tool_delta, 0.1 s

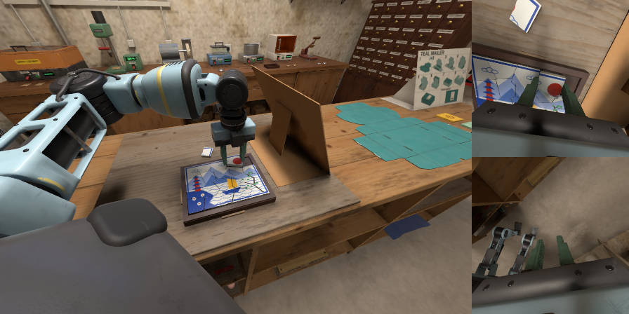R 346 285 -14, 0 100 0, 99 0 -14, 25. L -8 326 366, 0 100 1, 95 0 30, 46. Base. Head 38 41. Camera 388, 0 66 75, 100 0 0

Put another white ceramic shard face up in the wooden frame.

R500500500 L500500507500500500490 B500500500
